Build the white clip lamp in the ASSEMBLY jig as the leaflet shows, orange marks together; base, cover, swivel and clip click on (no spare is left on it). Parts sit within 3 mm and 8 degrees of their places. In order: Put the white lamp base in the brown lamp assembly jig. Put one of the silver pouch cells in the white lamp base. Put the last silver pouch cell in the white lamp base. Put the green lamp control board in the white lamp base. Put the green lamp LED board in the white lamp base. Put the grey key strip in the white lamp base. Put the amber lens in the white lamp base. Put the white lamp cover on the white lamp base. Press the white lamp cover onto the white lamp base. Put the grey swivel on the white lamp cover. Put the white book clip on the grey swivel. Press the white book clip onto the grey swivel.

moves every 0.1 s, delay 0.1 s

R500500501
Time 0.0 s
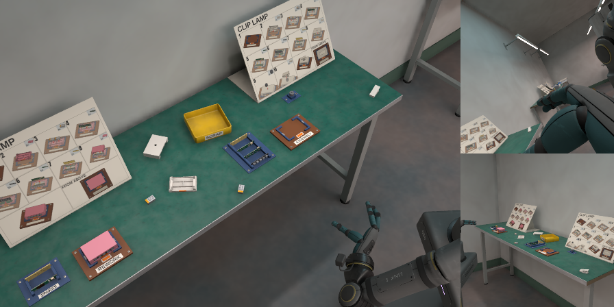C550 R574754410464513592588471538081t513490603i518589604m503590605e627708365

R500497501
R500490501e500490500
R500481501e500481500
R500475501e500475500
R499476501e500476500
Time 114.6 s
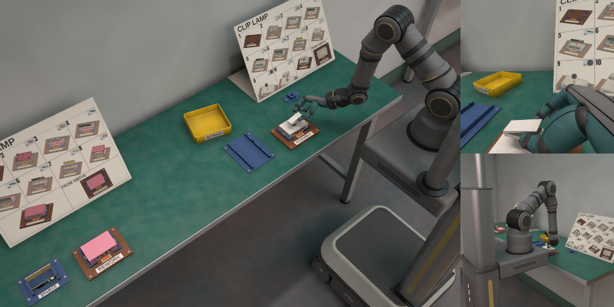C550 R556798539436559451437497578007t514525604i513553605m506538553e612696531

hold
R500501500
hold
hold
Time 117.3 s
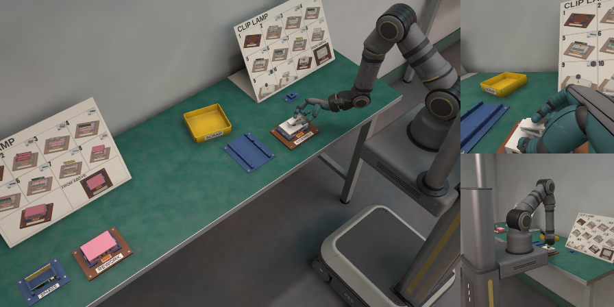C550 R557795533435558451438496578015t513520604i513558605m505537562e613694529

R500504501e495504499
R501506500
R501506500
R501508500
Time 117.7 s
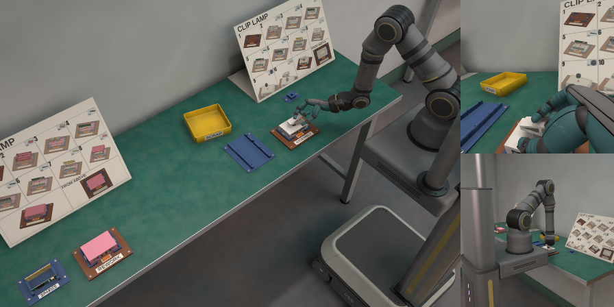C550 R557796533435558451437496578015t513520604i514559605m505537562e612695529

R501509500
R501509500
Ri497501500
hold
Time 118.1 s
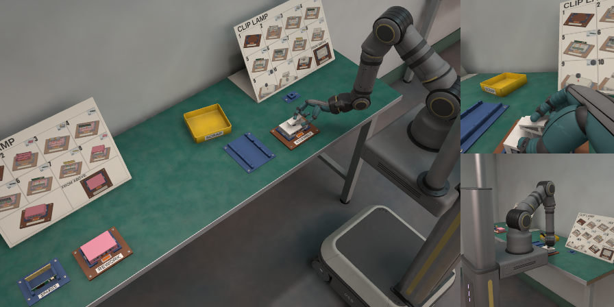C550 R557797533434557451438494578014t513520604i515558605m505537562e611696529

hold
R501497500499500498500t499497501i496504501
R502487501500500499500t499491501i495511501
R509478506500500500500t499488501i494516500
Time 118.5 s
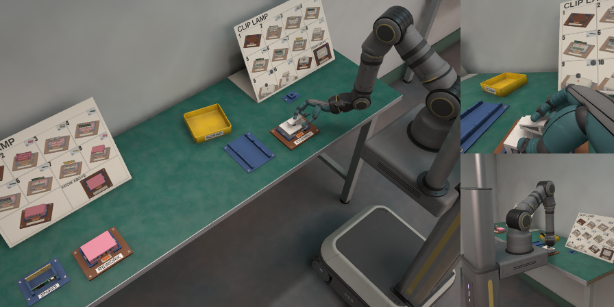C550 R557796533435558451437495578017t513519604i514560606m505537562e611696529

R518473510t500490500i498511499
R526473514i501503499
R529474515i502498500
R530475517i502498500
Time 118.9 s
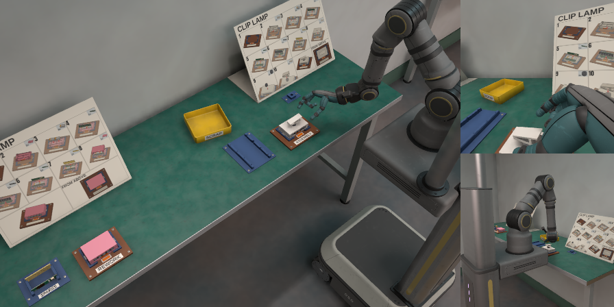C550 R563787537434558452438494578033t513508605i511572605m505537562e618688527

R529476516
R520484511
R510492505
hold
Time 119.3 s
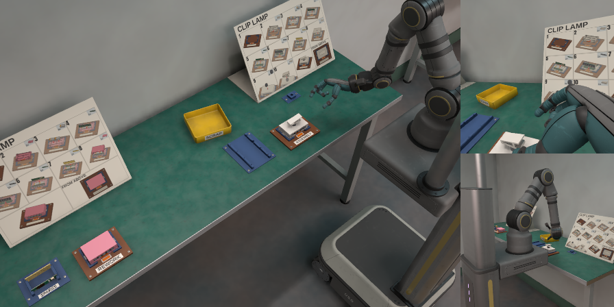C550 R572780542434558451438494578033t513508605i512570605m505537562e627682526

hold
hold
hold
hold
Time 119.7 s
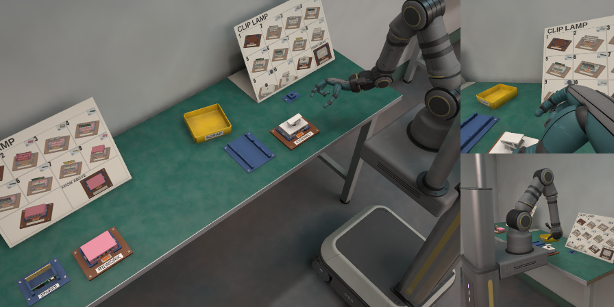C550 R572780542434558451437494578033t513508605i513570605m505537562e627681526

hold
hold
hold
hold
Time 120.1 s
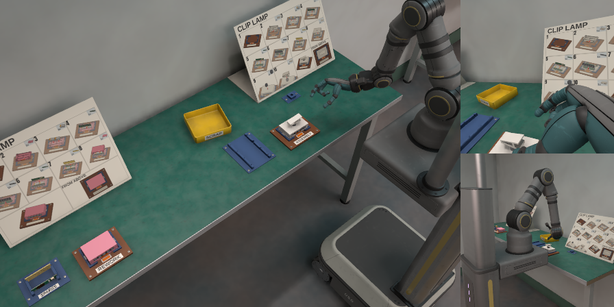C550 R572780542434558451437494578033t513508605i513570605m505537562e627681526

done
